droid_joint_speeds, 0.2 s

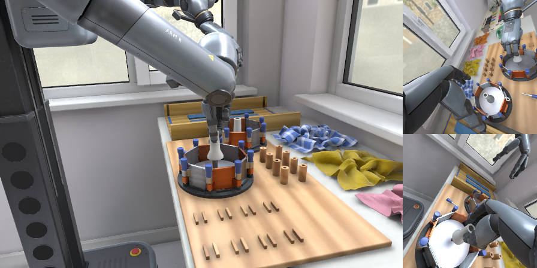R joints 2 86 -38 102 -54 41 93, 406 -295 136, 1 3 -100, 33 94 3, 15, tips 16 31 123, 25 64 125, 6 62 124, -13 42 57. L joints 76 55 -76 105 -106 47 -158, 499 -30 275, 1 -1 -100, -65 76 -1, 96, tips 17 13 122, 29 -106 123, 6 -107 125, -18 -107 121. Torso joints 757. Base. Camera 236 -916 368, 20 92 -34, 97 -23 -4

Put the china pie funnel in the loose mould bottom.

[-0.03, -0.08, 0.02, -0.07, 0.08, 0.06, -0.10, 0.99, 0.000, 0.000, 0.000, 0.000, 0.000, 0.000, 0.000, 0.000, 0.000, 0.000, 0.000, 0.000, 0.00, 0.01, 0.00, 0.01, 0.00, 0.00, 0.00, 0.00, 0.000, 0.000, 0.000, 0.000, 0.000, 0.000, 0.000, 0.000, 0.000, 0.000, 0.000, 0.000, 0.000, 0.000, 0.000, 0.00]
